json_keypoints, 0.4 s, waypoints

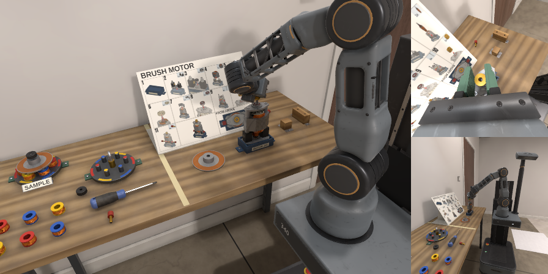R 68 -409 216, -62 -54 -57, -66 75 1, 22. Base. Camera 524 360 634, -27 -79 -56, -93 36 -6
{"arm": {"points": [143.0, -344.9, 284.9, 82.4, -425.1, 216.1, 54.5, -393.1, 216.5]}, "base": [0.0, 0.0, 0.000]}

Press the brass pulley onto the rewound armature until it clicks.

{"arm": {"points": [142.3, -344.7, 280.4, 74.4, -416.6, 211.7, 60.9, -401.0, 211.9]}}
